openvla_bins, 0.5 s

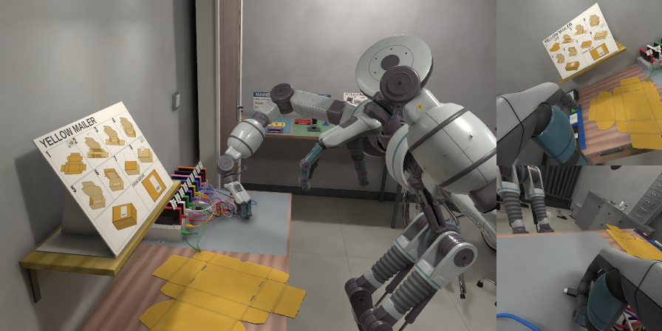R -20 236 1746, 7 92 38, 44 31 -84, 0, tips 24 46 133, 27 68 135, 9 54 93. L 205 35 915, -2 94 35, 100 -1 10, 119, tips 21 14 152, 30 -130 154, 6 -130 154. Base. Camera 825, 2 -94 -35

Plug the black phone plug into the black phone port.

128 113 122 128 128 128 0 128 131 128 128 130 128 128 128 128 128 128 128 128 128 128 255 128 128 128 128 128 128 128 128 128 128 128 128
